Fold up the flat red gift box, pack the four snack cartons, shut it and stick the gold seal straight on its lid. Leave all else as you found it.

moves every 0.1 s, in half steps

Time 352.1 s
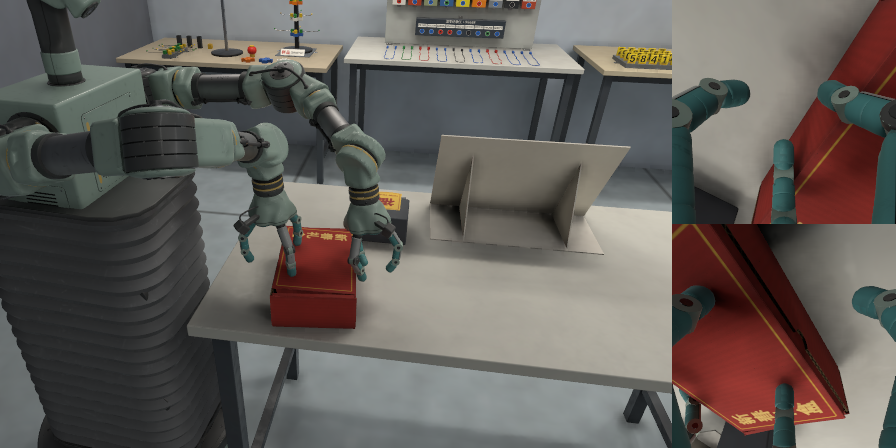C530 R475649471509600500454504589108t500438647i553531646m446532646e443564412 L523654470513598488442497418057t500536647i532482647m469482646e475577532

R497522501
hold
Lm499501501
hold
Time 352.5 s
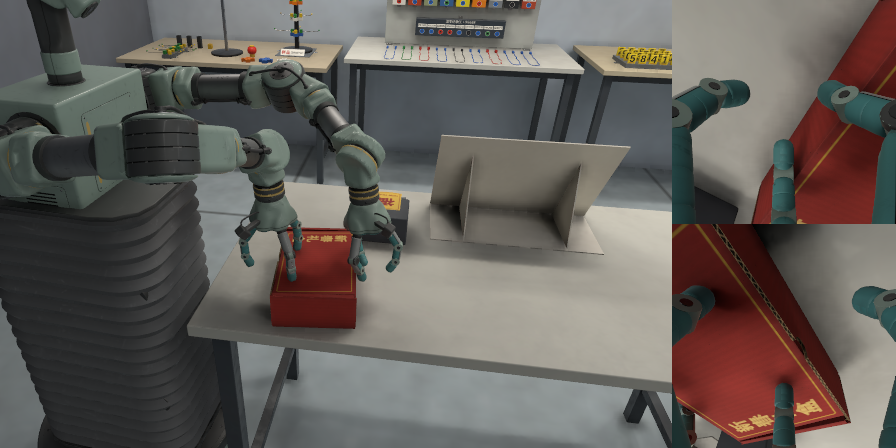C530 R474651471508600500454503589108t500437647i553531646m447531647e443565412 L523654470513598488442497418057t500536647i532482647m469482647e475577532

R498504499
Rm500499500
Rt500501499 Lm499502500
Lm499502499
R498502499t500504499i496498500m504497500 L499494502t500496500i496502500m505504499
R498492499t500512500i489494500m511493500 L506476500t500488500i490506500
R498480499 L516454504501500498500t500492500i493504500m506504500
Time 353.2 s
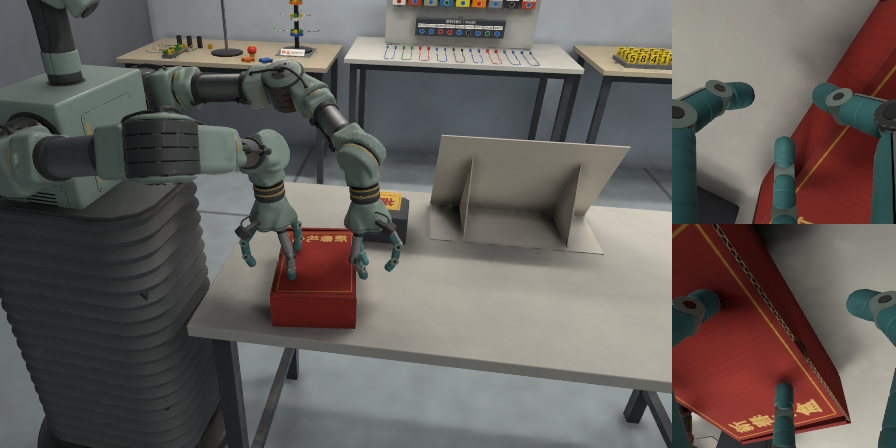C530 R475651471507600500454503589095t500445646i548527646m451528646e443565412 L523653470513598488443497418045t500529647i527485647m472485647e475577532

R497466501t500509501i489494500m512493501e496478505 L521432522504498495500t500492497i489507496m512506496
R497456501t500505500i489494500m511494500e492470503 L520422545508496492500t500481492i476514488m527515488
R497446501500498500500t500503500i490494500m511494500e488464502 L518414570510492487500t500499500i499501500m502500500
R502440496500494500500t500504500i490494500m510494500 L514416586511492485500t500493498i491505497m507504497
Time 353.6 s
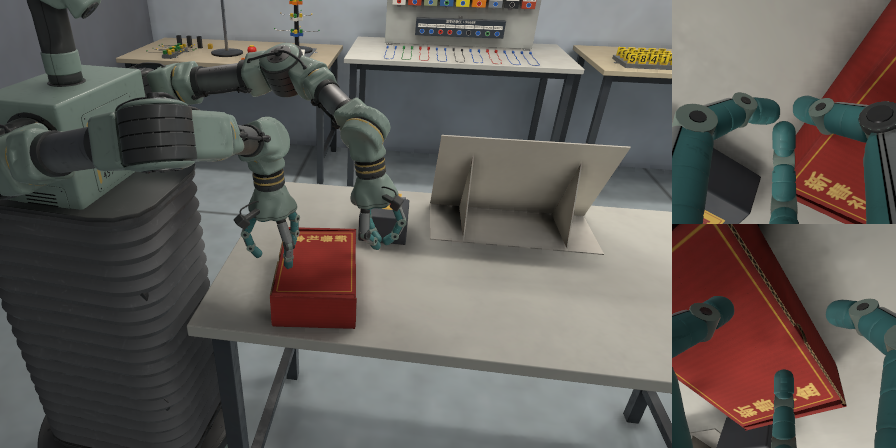C530 R474644471507600500453504588071t500452646i536521647m464521646e442561412 L527640477518598492445504417016t500519643i513493642m488493642e474569535

R515442480499474497500t500511500i490494500m510494500 L508424601509494484500t500509504i511494506m489493506
R530454460497454497500t500512500i490494500m510494500 L501436611503498488500
R540466445496436494500t500512500i490494500m510494500 L491458622492508494500t500506503
R545472439496430494500t500512500i494497500m509495500 L481478629480516502500
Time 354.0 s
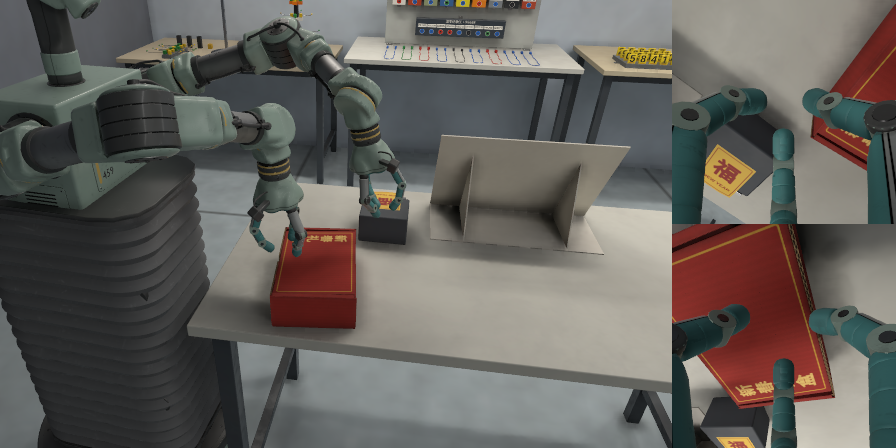C530 R480637464509600501432506573045t500465647i524514647m475514647e438556409 L528630496524597492445507417032t500525646i521488646m480488646e473558553

R545474439494428493500t500512500i496497500m504498500 L474492634472522506500
R544476440494428493500t500506500i499499500 L471498637469522507500
R542476440492428492500t500511496i482490493m516491493 L469500637467524506500m499500500
R544476436492428492500t500503500i498499500m502499500 L469502637468524504500
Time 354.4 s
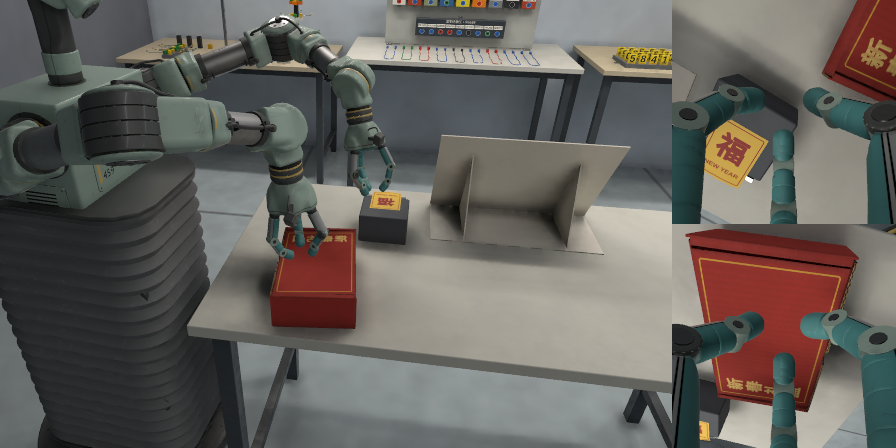C530 R488633454512599502409511539023t500477645i516509644m484509644e435555403 L524630518518594472434491425034t500525647i521488647m479488646e469561584

R544476436492426492500t500509497i490495496m510494496 L470502635466524503500
R546476437492426492500t500516493i484491490m516490490 L470502635467524501500
R546478437490426492500t500498501i505503502m495503502 L470502635465522501500
R542478440490432492500 L470502635466522499500
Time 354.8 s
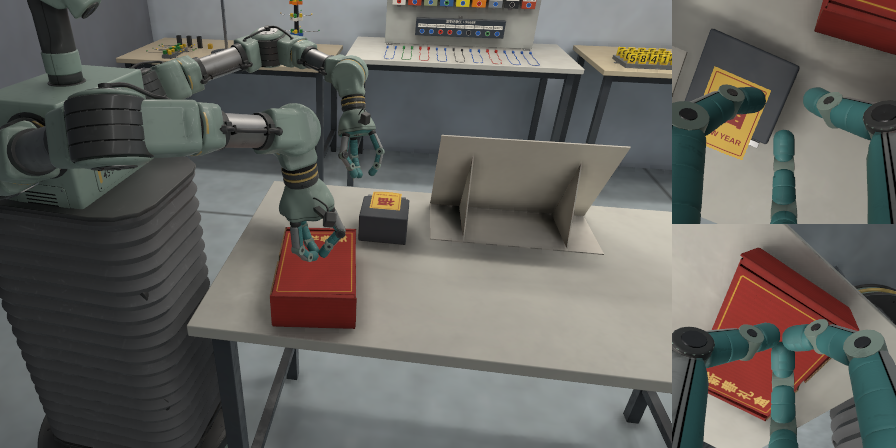C530 R495630445515599503401515503002t500488641i507504640m493503640e432555399 L520631538513588454426478437034t500525647i521488647m479488646e458571610

R527484455492452492500 L470504635466522499500e426552589
R513490475495474496500t500496502 L468504634467522497500e436548571
L469502632465522496500e442540556
R499498497500498500500 L469502626467520495500
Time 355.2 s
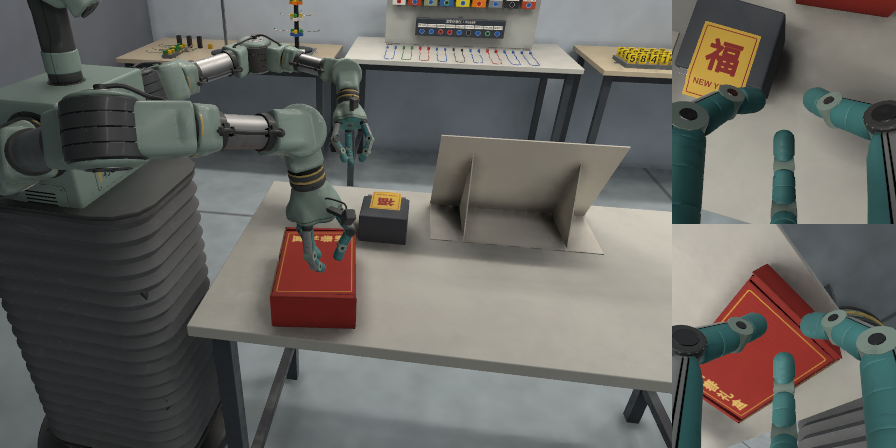C530 R499628439517598503403517481030t500477646i520511646m480511646e431555398 L515632560507577436419467452034t500525647i521488647m479488646e445580624

L478500588476514496500
L488498545
L496496509496504498500
hold
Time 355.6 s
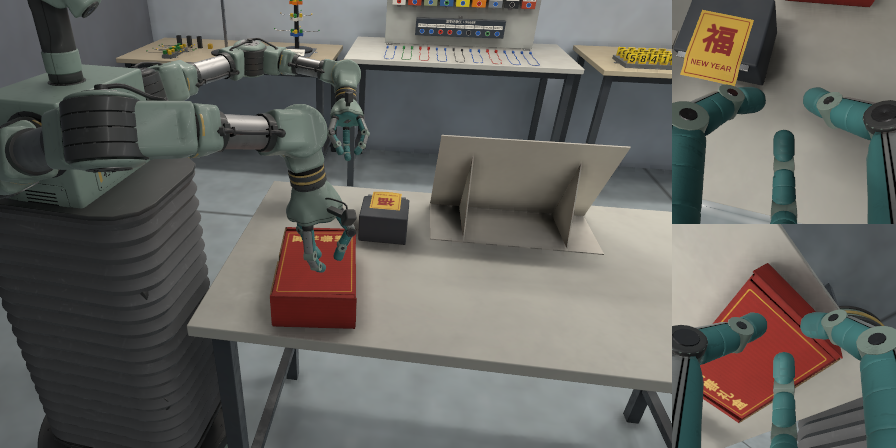C530 R499628439517599503403517481030t500477647i520511646m480511646e431555398 L513632572504569428415464461034t500525647i521488647m479488646e441583628

hold
hold
hold
hold
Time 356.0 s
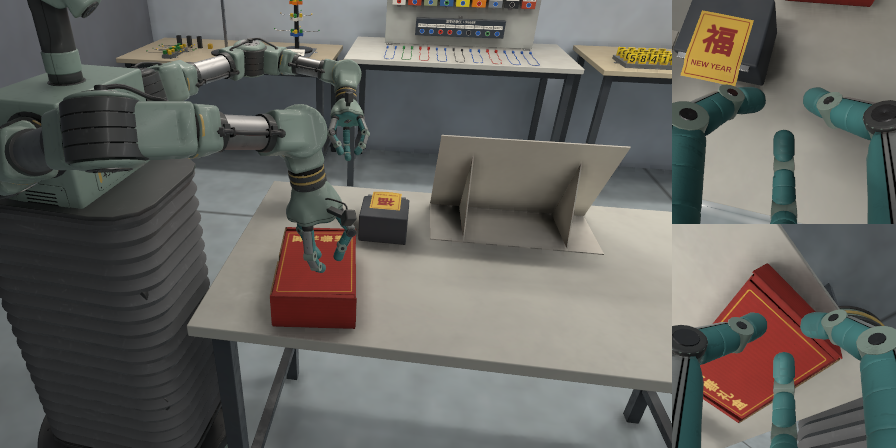C530 R499628439517598503403517481030t500477647i520511646m480511646e431555398 L513632572504569428415464461034t500525647i521488647m479488646e441583628

R496496498 L497498497
hold
hold
hold
hold
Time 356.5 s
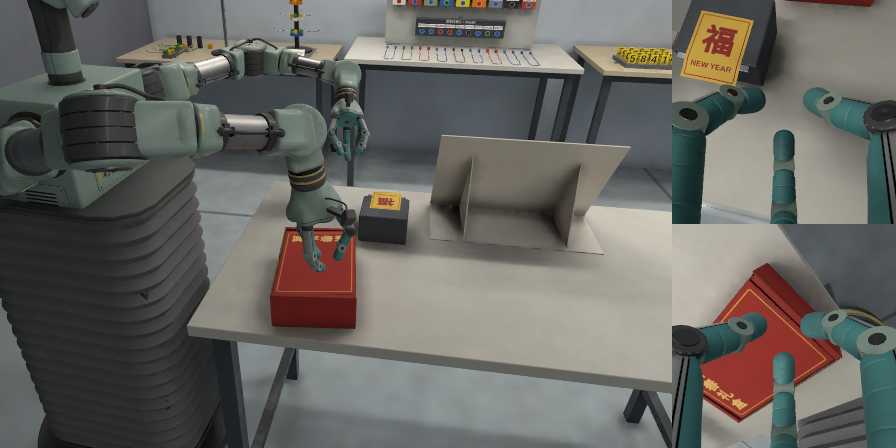C530 R498628439517598503403517481030t500477647i520511646m480511646e431555398 L513632571504569428415464461034t500525647i521488647m479488646e441583628

B501504496
B503514485
B506529469
B510542455
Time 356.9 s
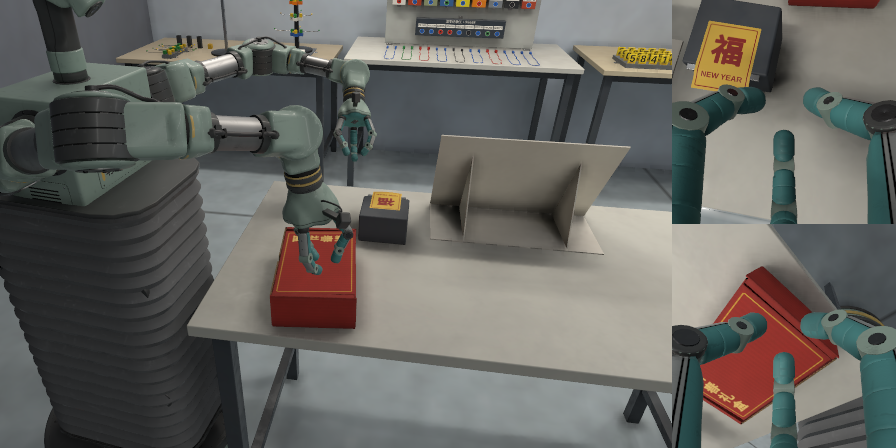C530 R497628438517598503403518485030t500477647i520511646m480511646e429555400 L517631569501569428414464464034t500525647i521488647m479488646e448583629

B512550446
B513551445
B511545451
B508534462
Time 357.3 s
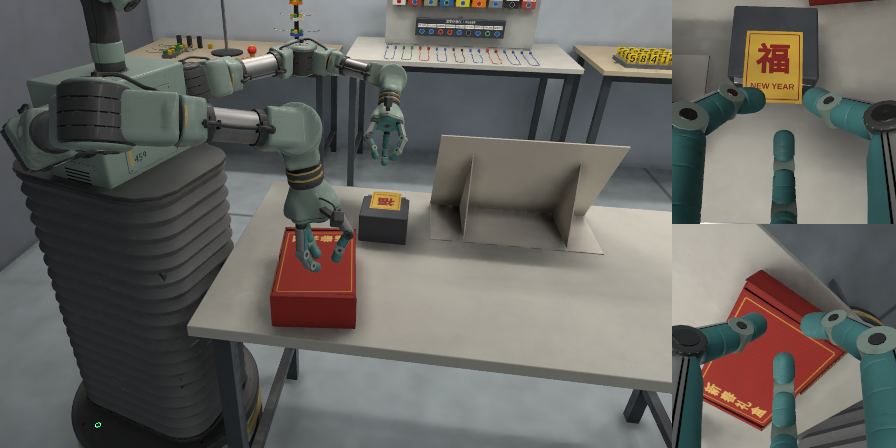C530 R498628439517599499401517501030t500477647i520511646m480512646e423555410 L538633565489569428409463479034t500525647i521488647m479488646e476583633

B504520478
hold
hold
hold
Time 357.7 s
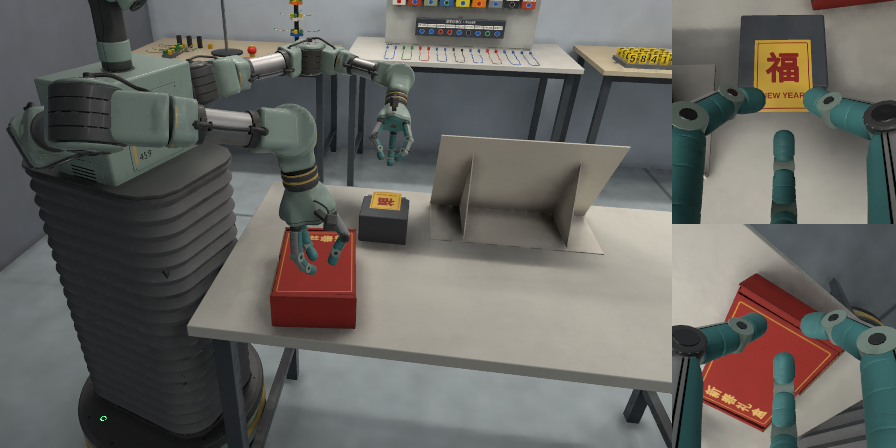C530 R496628437517598500402517504030t500477647i520511646m480512646e421555412 L540632562488569429409464481034t500525647i521488647m479488646e483583634

hold
hold
hold
hold
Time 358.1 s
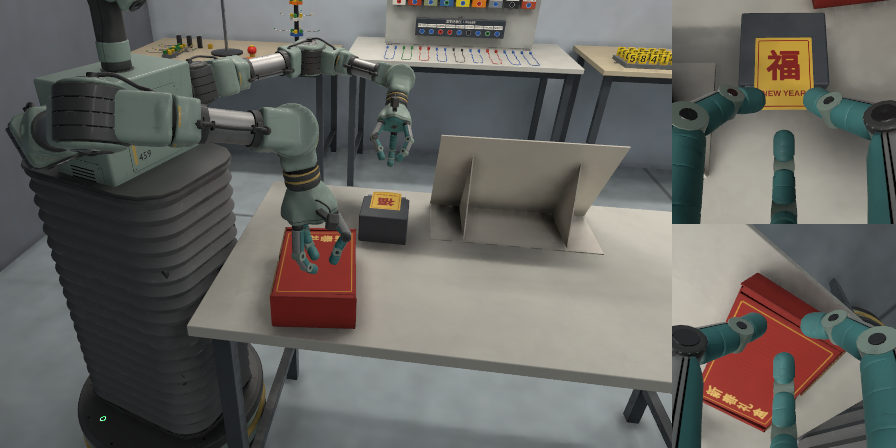C530 R496628438517599499402517504030t500477647i520511646m480512646e421555412 L540632563488569429409464481034t500525647i521488647m479488646e483583634

hold
hold
hold
hold
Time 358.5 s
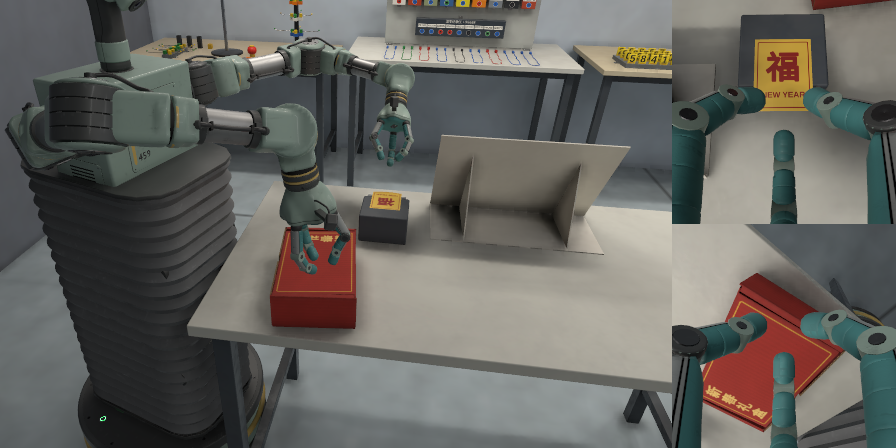C530 R496628437517598499402517504030t500477647i520511646m480512646e421555412 L540632563488569429409464481034t500525647i521488647m479488646e483583634

hold
L498520499
L496544498
L496562498500498500500
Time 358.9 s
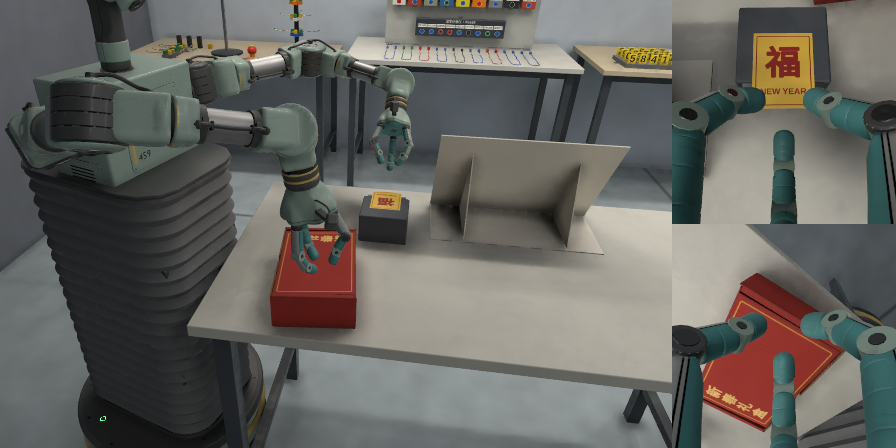C530 R496628438517598499402517504030t500477647i520511646m480512646e421555412 L540636563488569429409464481034t500525647i521488647m479488646e483584634

L496566498
L497560492
L495552485
L493540475
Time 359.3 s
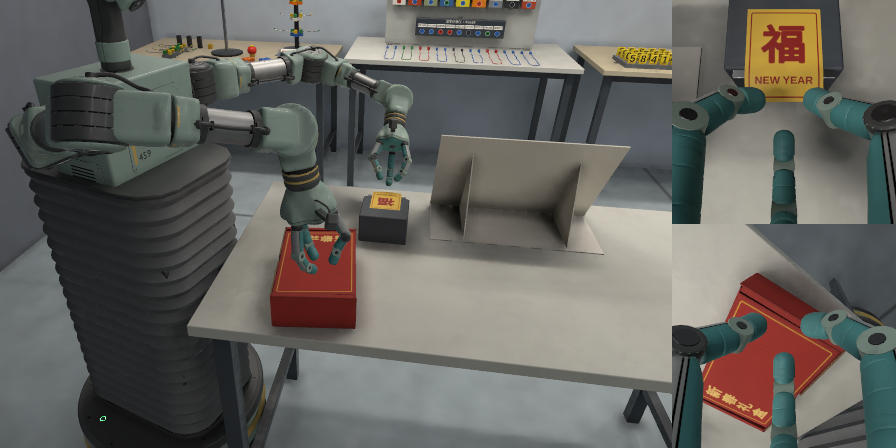C530 R496628438517599499402517504030t500477647i520511646m480512646e421555412 L540647561488569429409464480034t500525647i521488647m479488646e484588633

L493532471
L491524470
L493516471
L493510475
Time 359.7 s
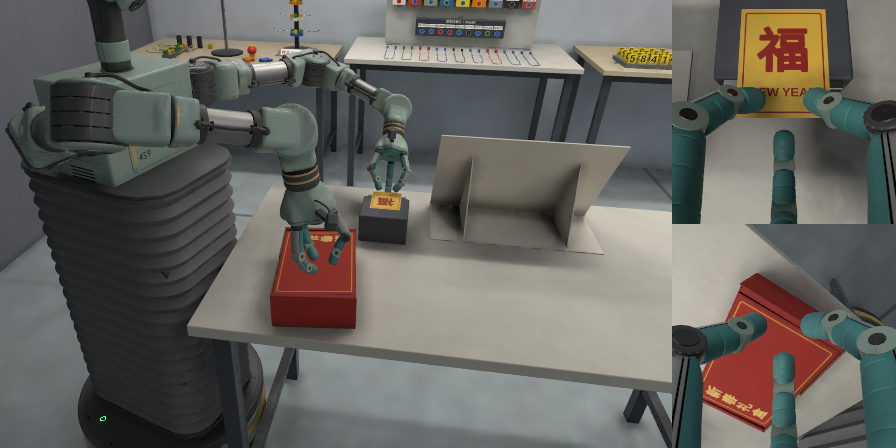C530 R496628437517598499402517504030t500477647i520511646m480512646e421555412 L539652557488569429409464480034t500525647i521488647m479488646e486590631

L494504478
L495500485
hold
hold
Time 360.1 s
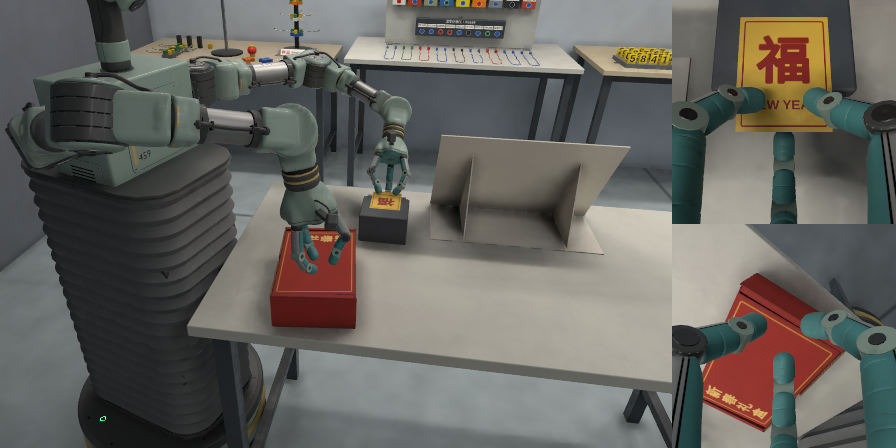C530 R496628437517598499402517504030t500477647i520511646m480512646e421555412 L539652554488569429409464480034t500525647i521488647m479488646e486591630

hold
Lt500496500i496502500m503502500
Lt500495500m504502500
Lt500495500i496502500m504502500
Lt500495500i495502500m504502500
Lt500495500i495502500m504502500
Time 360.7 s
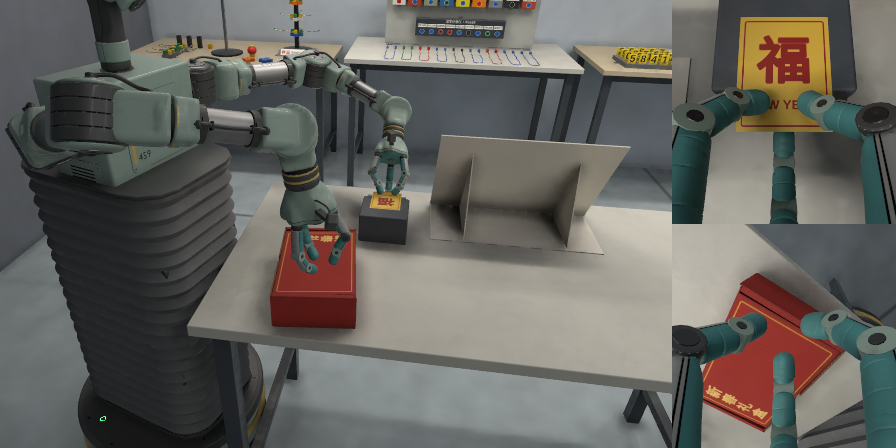C530 R496628438517598499402517504030t500477647i520511646m480512646e421555412 L539652554488569429409464480024t500519647i518490647m482490646e486591630

Lt500495500i495503500m504502500
Lt500495500i494503499m504502500
Lt500495500i494503499m504503500
Lt500495500i494503499m504503500
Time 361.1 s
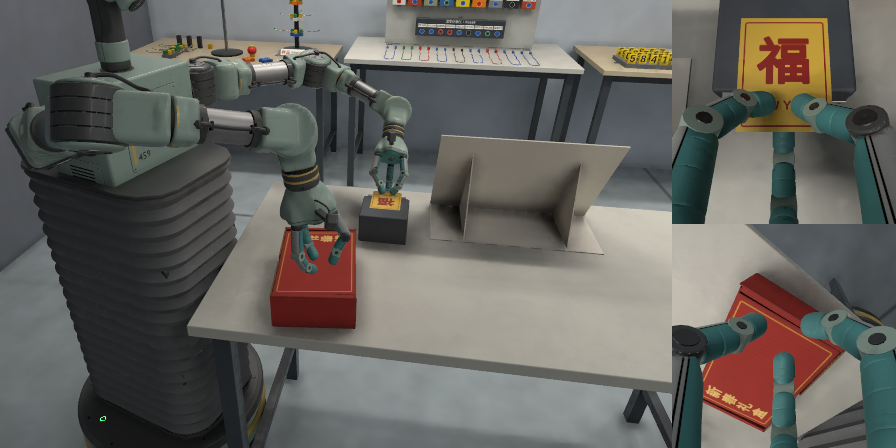C530 R496628438517598499402517504030t500477647i520511646m480512646e421555412 L539652554488569428409464480015t500514647i514493647m487492647e486590630

Lt500494500i494502500m504503500
Lt500493499i494502500m504502500
L498500499503500499500t500493499i499499499m505502500
Lt500492499m505503500
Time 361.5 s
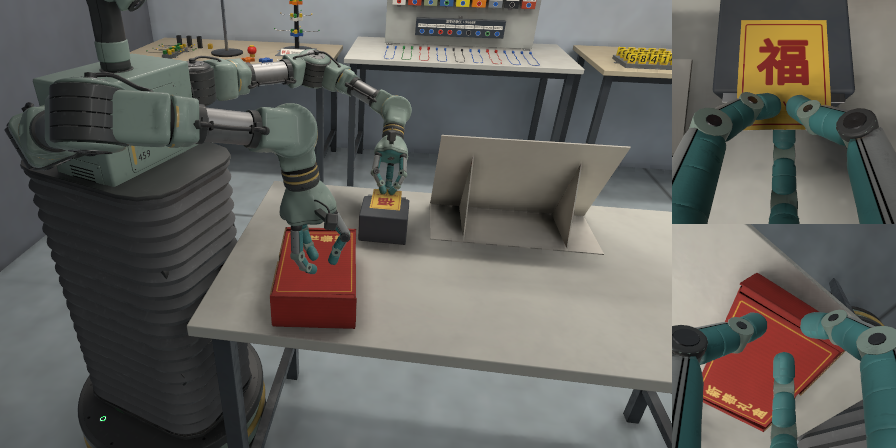C530 R496628438517598499402517504030t500477647i520511646m480512646e421555412 L539651554488569428409464480006t500511648i511495648m491495647e486590630

Lm505503500
Lt500495498i498501500m502501499
Lt500491494i492505496m508505494
Lt500486491i486508492m514508490
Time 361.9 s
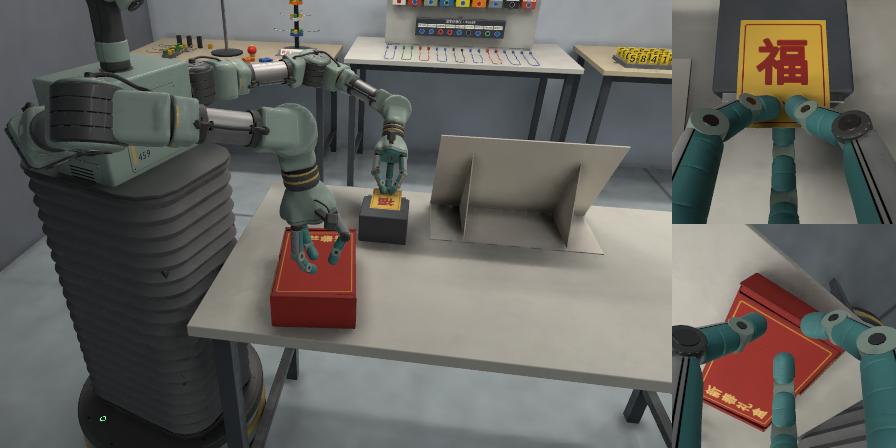C530 R496628438517598499402517504030t500477647i520511646m480512646e421555412 L538651554488569429409464480004t500510648i509495646m492495647e486590630

Lt500483490i484509490m517510488
Lt500485492i487506492m515509490
Li487506492m516509489
hold
hold
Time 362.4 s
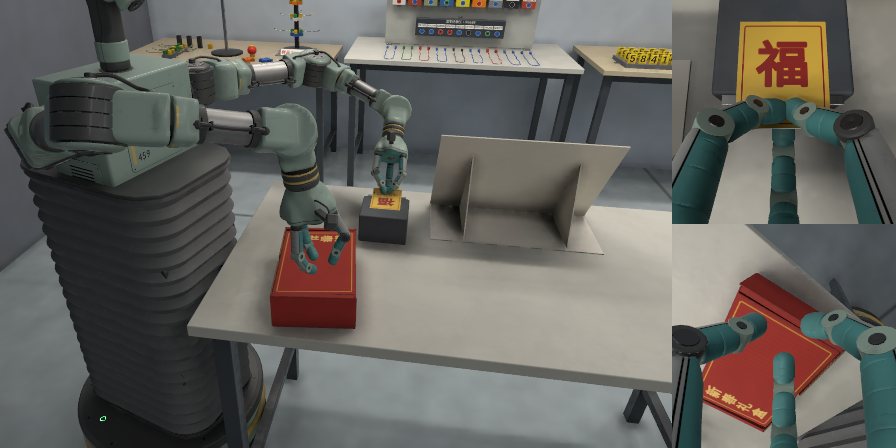C530 R496628437517598499402517504030t500477647i520511646m480512646e421555412 L538651554488569429409464480000t500508647i506498644m494496646e486590630

hold
L499502502
L499500502
hold
L499498502
hold
L501496503
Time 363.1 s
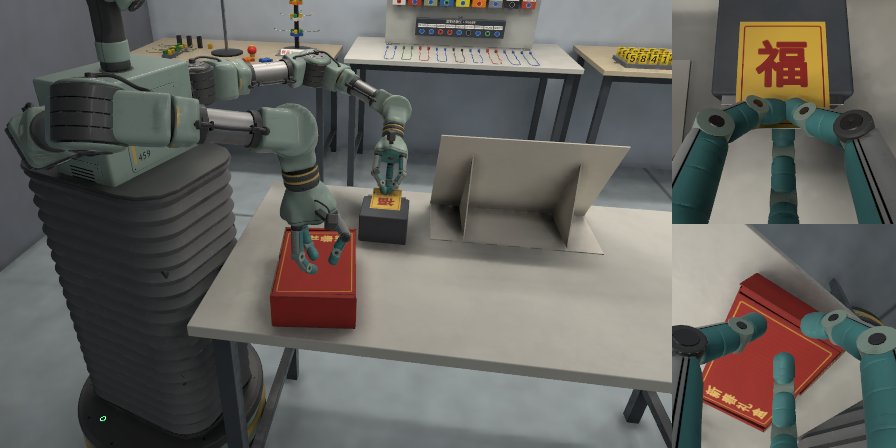C530 R496628437517598499402517504030t500477647i520511646m480512646e421555412 L538651554488569429409464480000t500508647i506498644m494496646e486590630

hold
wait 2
L500490500498498499500
L500482496496498500500
L498474490494498500500
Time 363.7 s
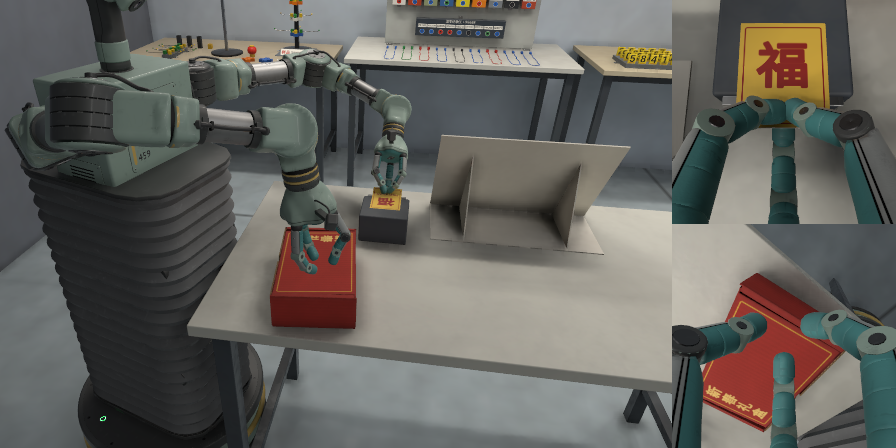C530 R496628437517598499402517504030t500477647i520511646m480512646e421555412 L538651554488569428409463480000t500507647i506498644m493496646e486590630

L497470486491500501500
L497466481491500501500t500486492
L496464479489500500500
L495460476489500500500
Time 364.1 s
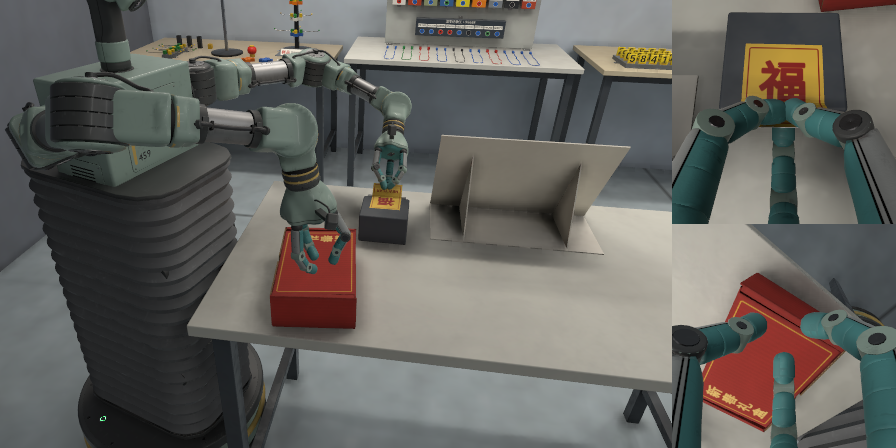C530 R496628438517598499402517504030t500477647i520511646m480512646e421555412 L538646551488565425409462482000t500507647i506498644m494495646e486590630

L494458478488500502500t500488494i490505494m513509492e507490494
L492460477488500502500t500490495i492503496m510507493
L494460478488500502500
L493460475488500502500
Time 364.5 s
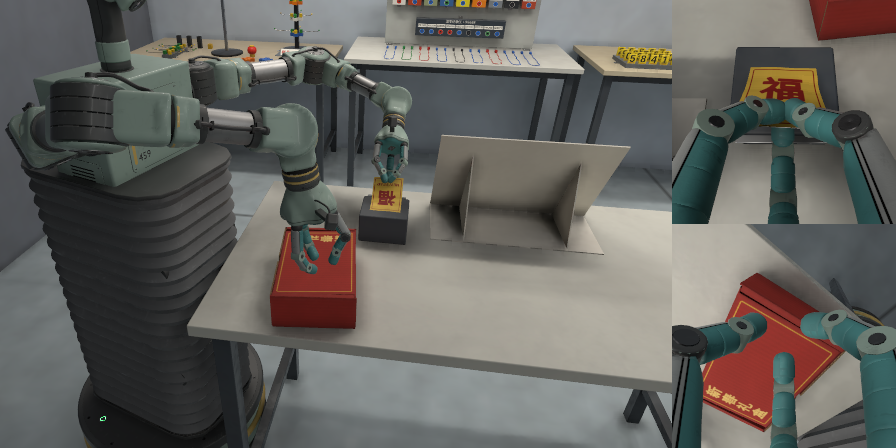C530 R496628438517599499402517504030t500477647i520511646m480512646e421555412 L537640548487560421410460484000t500507647i506497644m493495646e486588631

L495456481491500501500
L495448491496500500500
L497436507503500499500
L500428522510500498500
